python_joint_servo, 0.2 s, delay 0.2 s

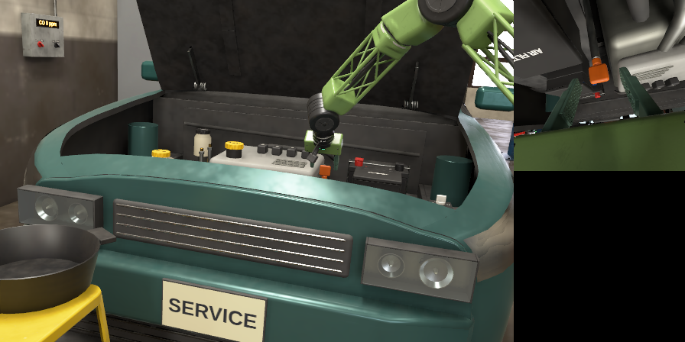R joints -1 44 92 -62 36 105, 1012 -112 846, 36 -52 -77, 82 57 0, 66. Torso joints 492. Base. Camera -15 1032 1193, 74 -62 -24, -63 -78 6
arm.servo_j([-0.016, 0.770, 1.611, -1.084, 0.635, 1.839])
arm.gripper.move(0.066)
torso.move(0.492)
base.move(0.000, 0.000, 0.000)

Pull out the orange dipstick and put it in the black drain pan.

arm.servo_j([0.004, 0.801, 1.598, -1.104, 0.611, 1.852])
arm.gripper.move(0.056)
